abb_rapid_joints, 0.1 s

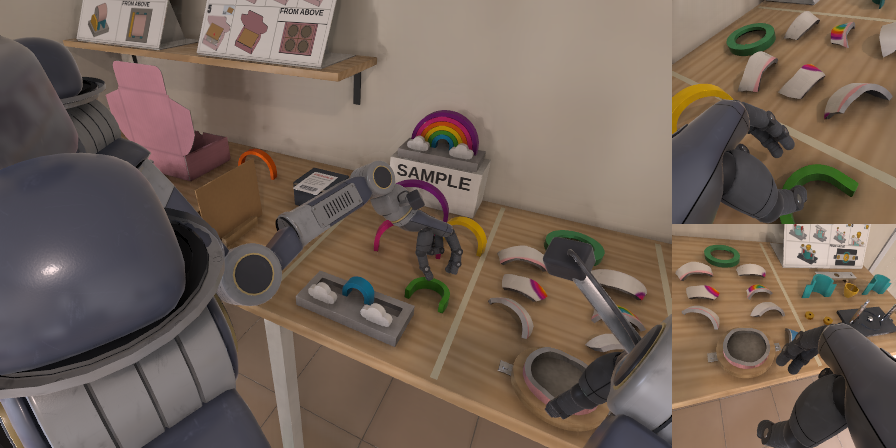R joints 81 51 -52 111 65 -91 24, 442 -341 212, 7 37 -93, 98 -18 0, 58, tips 15 10 124, 24 84 126, 6 83 125, -10 40 66, -21 39 60. L joints -38 48 53 65 -3 -69 -16, 626 3 50, -8 -42 -91, -98 19 0, 38, tips 15 -20 125, 24 -73 125, 6 -73 125, -10 -40 67, -21 -39 59. Torso joints 567. Base. Camera 101 -403 576, 46 70 -55, 83 -56 -1
T_ROB_R: MoveAbsJ [81.3,50.8,-52.1,111.4,64.9,-90.7,23.6], vmax, fine, tool0;
T_ROB_R: g_MoveTo 58.4;
T_ROB_R: Set_thumb [15.1,10.0,124.4];
T_ROB_R: Set_index [24.2,83.6,125.6];
T_ROB_R: Set_middle [6.0,83.1,125.1];
T_ROB_R: Set_ring [-9.7,40.3,65.9];
T_ROB_R: Set_little [-21.4,38.8,59.8];
T_ROB_L: MoveAbsJ [-37.6,48.1,52.9,65.0,-2.6,-69.1,-15.7], vmax, fine, tool0;
T_ROB_L: g_MoveTo 37.8;
T_ROB_L: Set_thumb [15.3,-20.1,124.6];
T_ROB_L: Set_index [23.8,-73.0,125.3];
T_ROB_L: Set_middle [6.2,-72.9,125.2];
T_ROB_L: Set_ring [-9.6,-40.0,66.5];
T_ROB_L: Set_little [-21.0,-39.0,59.3];
Set_torso [567.4];
Set_base [0.0,0.0,0.0];

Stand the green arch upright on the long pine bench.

T_ROB_R: Set_thumb [15.2,9.7,124.3];
T_ROB_R: Set_index [24.2,83.8,125.6];
T_ROB_R: Set_ring [-9.7,40.3,65.7];
T_ROB_R: Set_little [-20.9,38.7,59.3];
T_ROB_L: MoveAbsJ [-38.2,46.9,53.1,63.2,-1.9,-66.0,-15.7], vmax, fine, tool0;
T_ROB_L: g_MoveTo 29.5;
T_ROB_L: Set_thumb [15.3,-25.0,124.6];
T_ROB_L: Set_index [23.7,-68.2,125.3];
T_ROB_L: Set_middle [6.2,-68.0,125.2];
T_ROB_L: Set_ring [-9.7,-39.8,66.2];
T_ROB_L: Set_little [-21.6,-38.9,59.4];
Set_base [0.0,-0.1,0.0];
